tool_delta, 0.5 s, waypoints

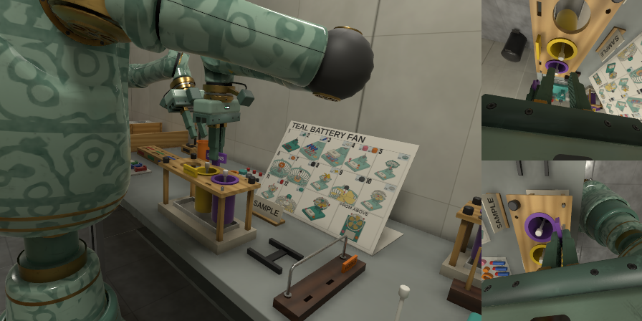R -44 168 655, 1 100 0, -55 0 -83, 5. L -103 149 791, 38 82 -42, 74 0 68, 23. Base. Camera 395, 2 26 96, 100 -7 0

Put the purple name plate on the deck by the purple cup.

R482501537500499528495 L500500500 B500500500
